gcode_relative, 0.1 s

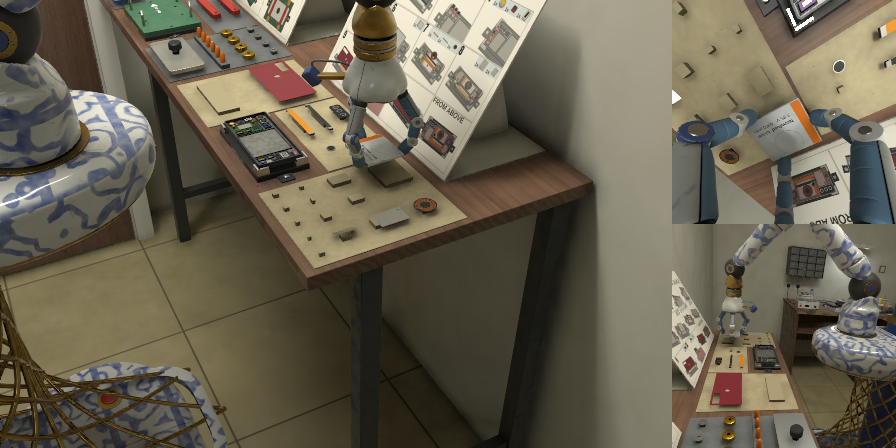R 524 -127 849, 0 -1 -100, 87 50 0, 67, tips 0 -42 146, 35 20 145, -36 22 146. Base. Camera 36 -980 1436, 36 72 -60, 89 -45 -2

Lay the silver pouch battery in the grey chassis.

G91 G1 X-14.4 Y15.5 Z1.5 A0.0 B0.0 C0.0 S52.7
